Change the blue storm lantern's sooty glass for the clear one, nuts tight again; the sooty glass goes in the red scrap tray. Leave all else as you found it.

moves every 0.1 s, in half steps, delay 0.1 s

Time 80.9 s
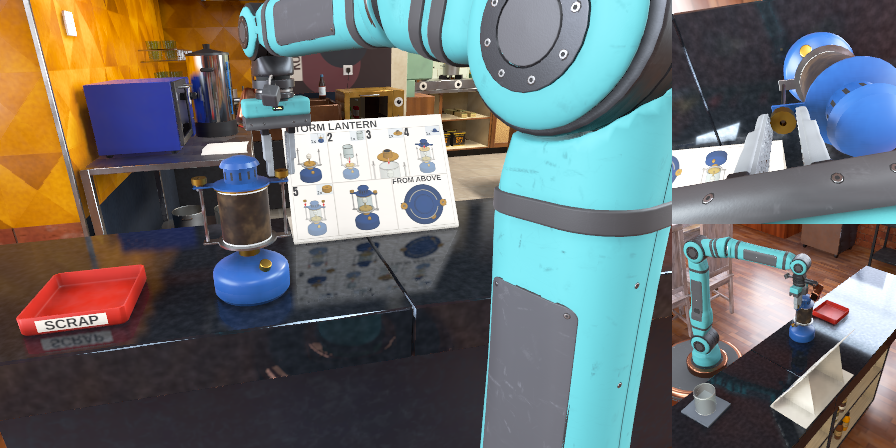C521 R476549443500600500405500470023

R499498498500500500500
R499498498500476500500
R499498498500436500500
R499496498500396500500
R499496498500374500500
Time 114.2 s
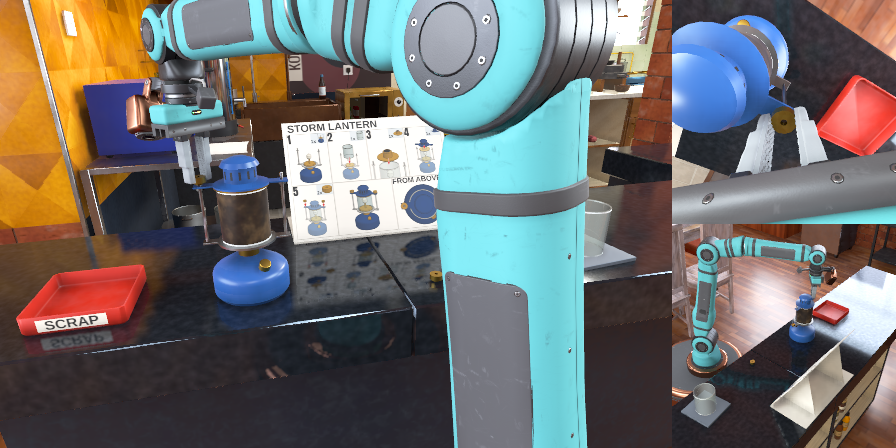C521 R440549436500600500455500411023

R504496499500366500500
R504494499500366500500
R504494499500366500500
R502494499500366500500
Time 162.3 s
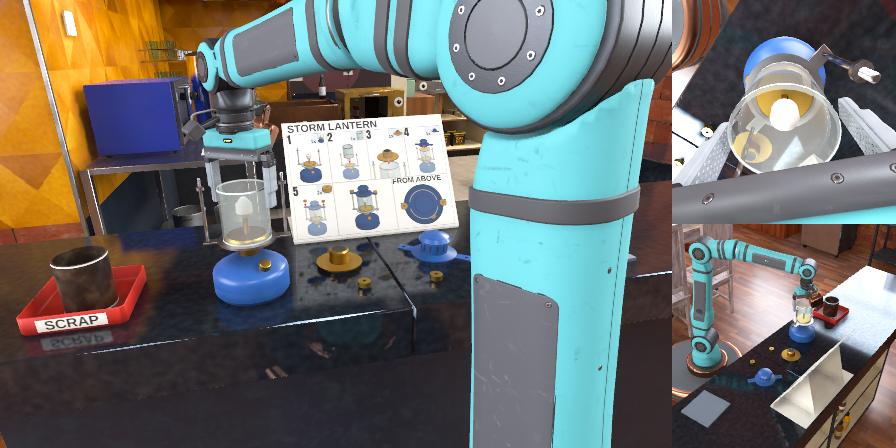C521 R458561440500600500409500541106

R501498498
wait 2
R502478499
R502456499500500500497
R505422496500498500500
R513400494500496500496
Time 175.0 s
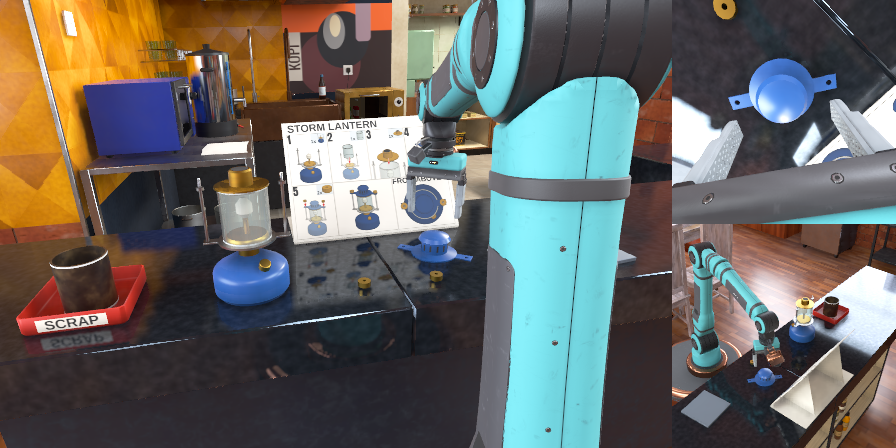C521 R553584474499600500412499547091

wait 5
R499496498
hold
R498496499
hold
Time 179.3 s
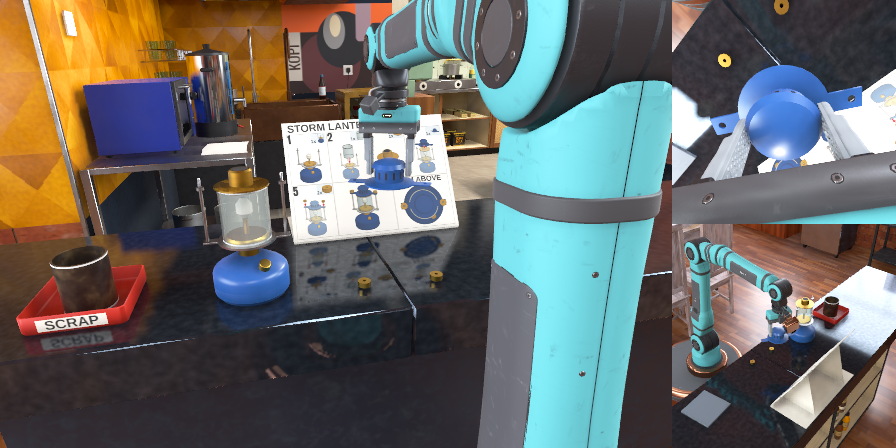C521 R522552462500600500404500527066

R378428455500476500500
R376434454500474500500
R373440452499474502500
R371446451499472502500
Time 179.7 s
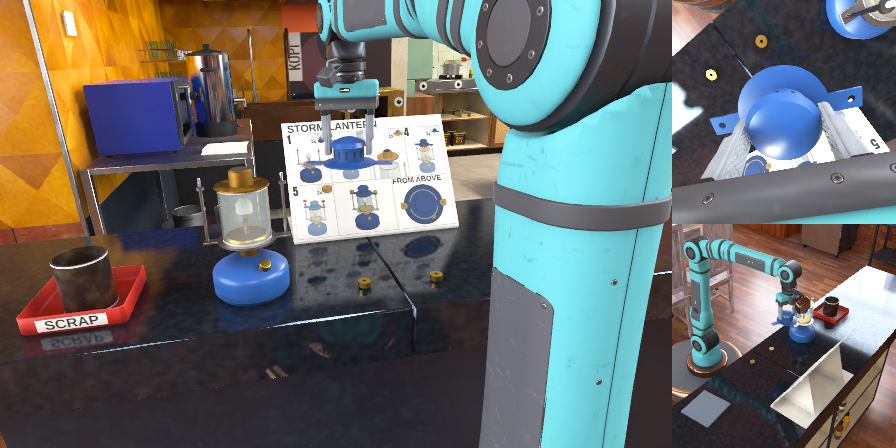C521 R501541455501600500401501513066

R369454451499472502500
R366462450501472502500
R364470451500472500500
R366478450500472500500
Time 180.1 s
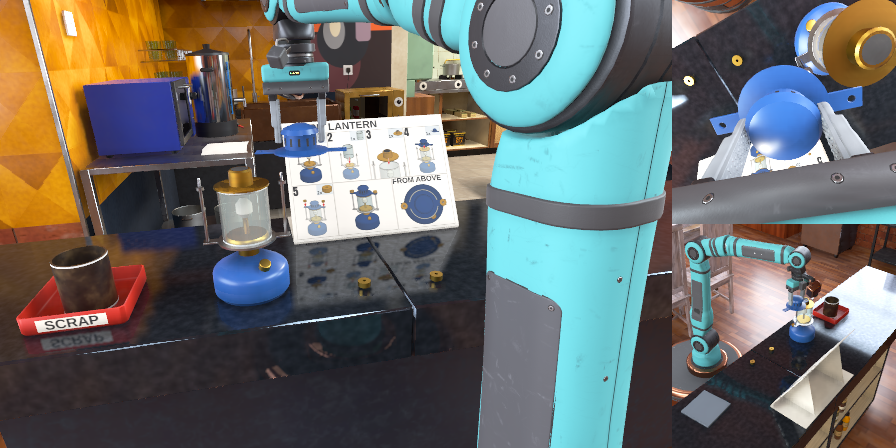C521 R479534447501600500400501497066

R373486452498474501500
R397496462499478502500
R425500472499484502500
R458502483
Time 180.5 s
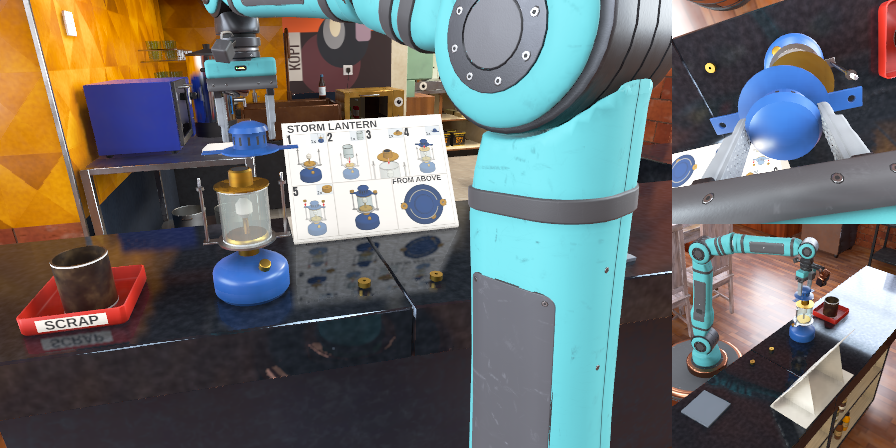C521 R459533440500600500402500482066

R481500491
hold
hold
hold
hold
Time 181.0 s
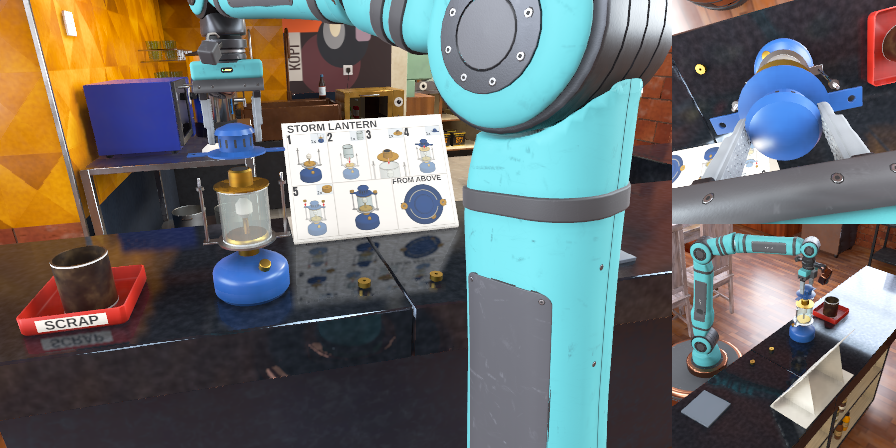C521 R458533439500600500402500481066

hold
R504498499
hold
hold
R502498499
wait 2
R502516499
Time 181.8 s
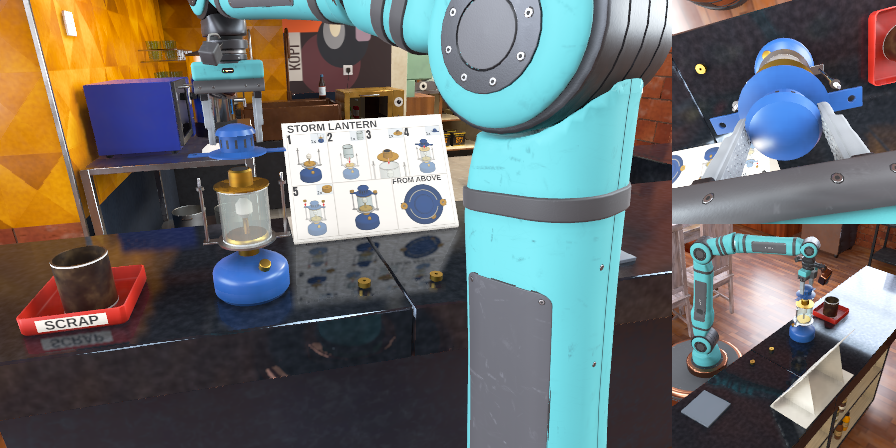C521 R458533439500600500402500482066

R502534499500498500500
R500548500
R499548498
R501540498
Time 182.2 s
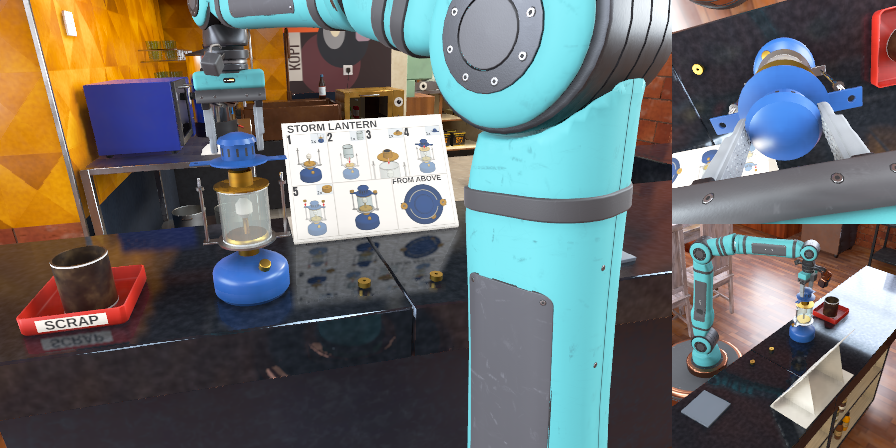C521 R458539440500600499402500481066

R501534498
R501528498
R502524499
R501516498
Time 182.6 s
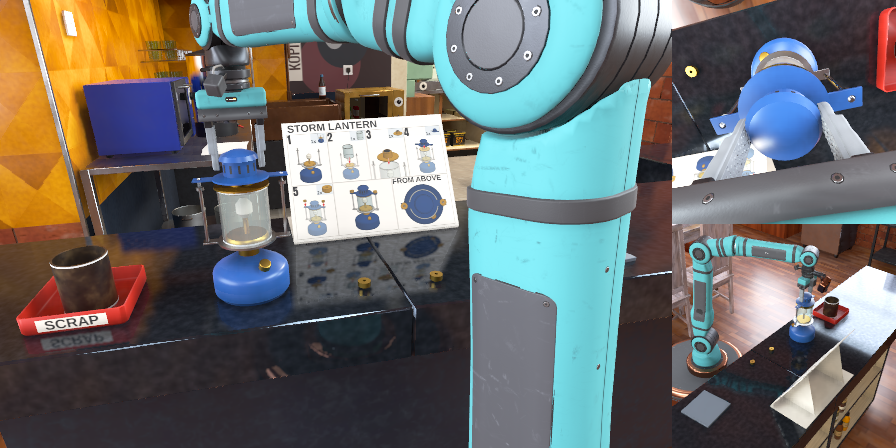C521 R458546439500600500402500481066

hold
hold
hold
R502500499500498500524
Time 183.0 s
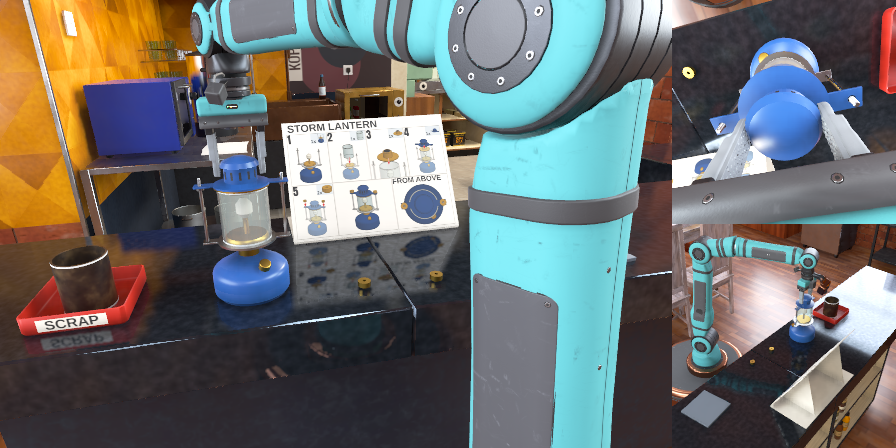C521 R458547439500600500402500481066

hold
hold
hold
hold
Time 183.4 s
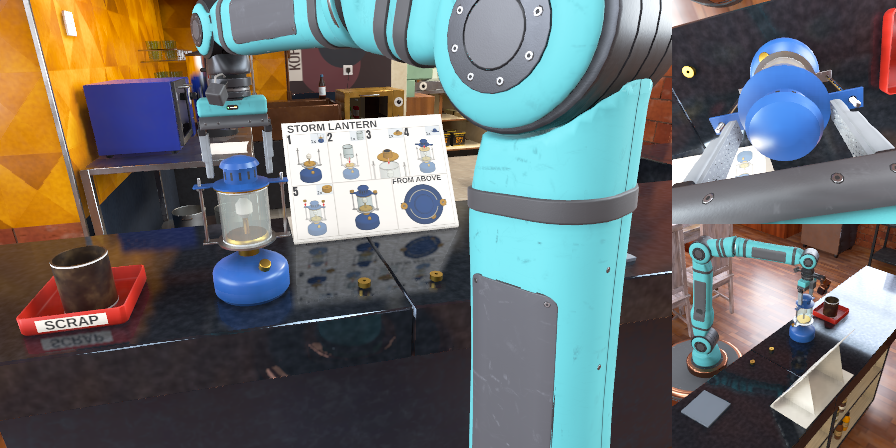C521 R458547439500600500402500480090

hold
R501476498
R501454498500498500497
R506424498500482500500
R518410497500462500494
R549418498500438500500
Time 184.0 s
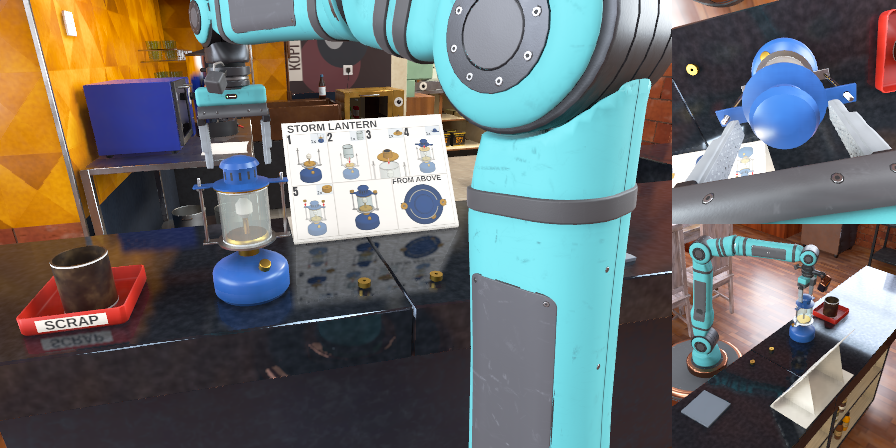C521 R458540439500600500403500475081

R586442495500420500494
R615478495500406500500
R630506495500400500495
R632528494500398500500
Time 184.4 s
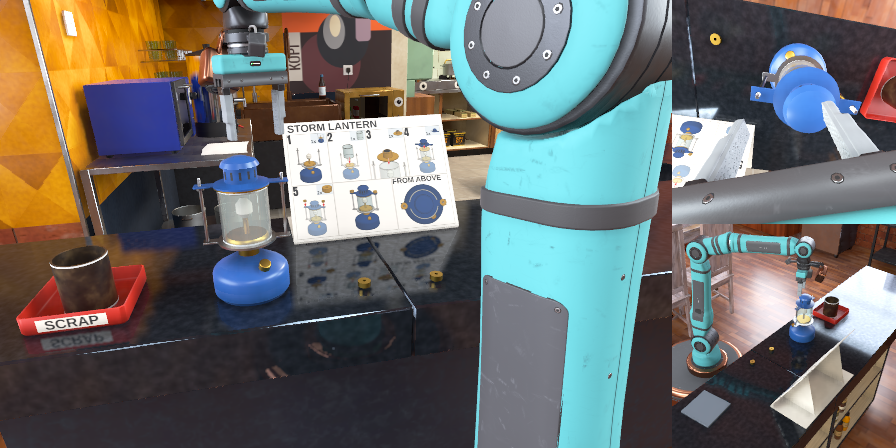C521 R472531439500600500425500434070

R632540494500398500494
R625554494500396500500
R620564496500396500494
R605582496500394500500
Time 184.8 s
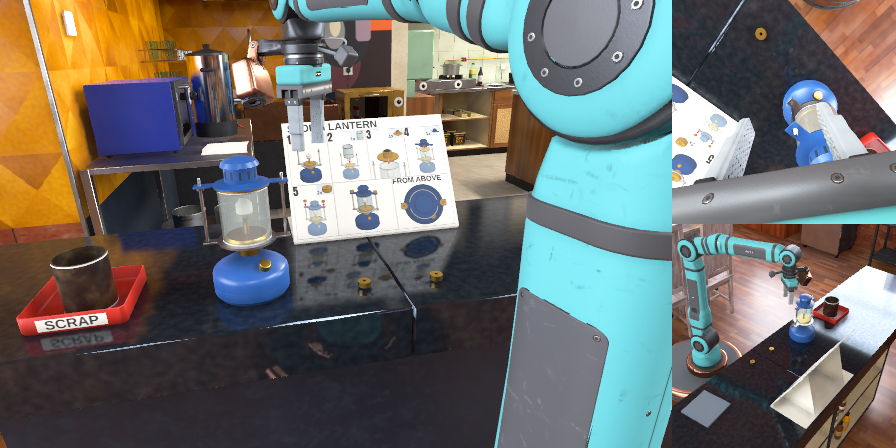C521 R494538438499600500475500403058

R591596496502392499494
R568614497501388498500
R549622496501384498494
R529628498499380498500
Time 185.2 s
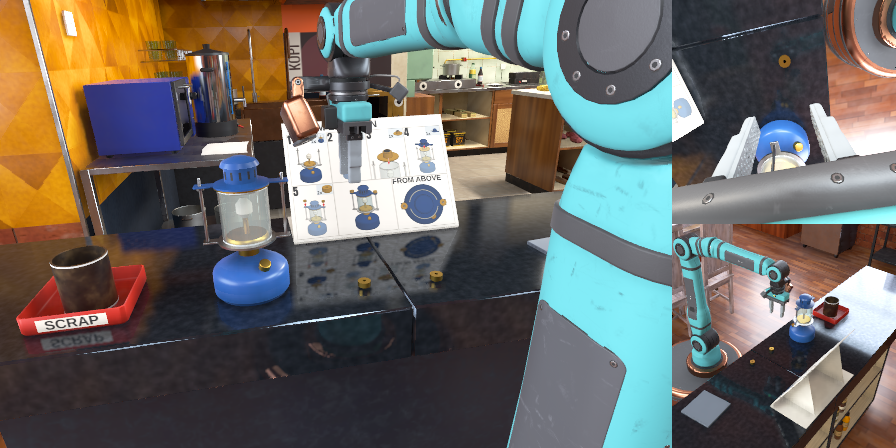C521 R509555438499600500538500407046

R516630497500380500496
R508626498500382500500
R505618496500390500500
R503594497500410500500
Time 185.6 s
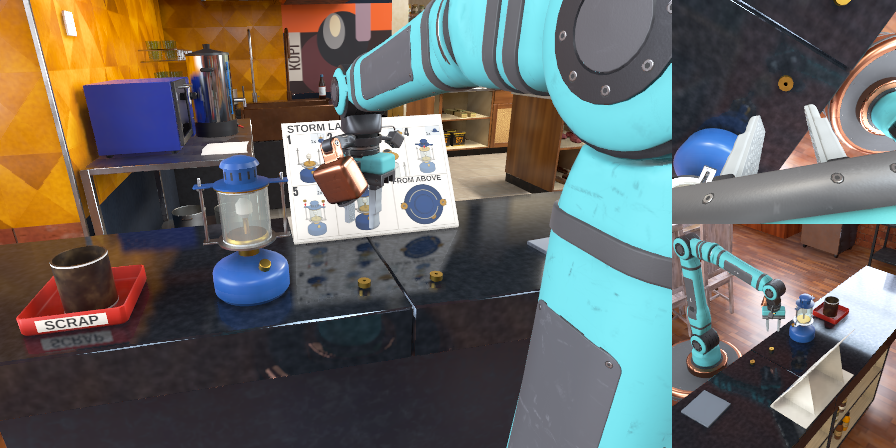C521 R512577438500600500589500453043

R503570497500434500500
R501538498502462499500
R501516498502482499497
R499502498
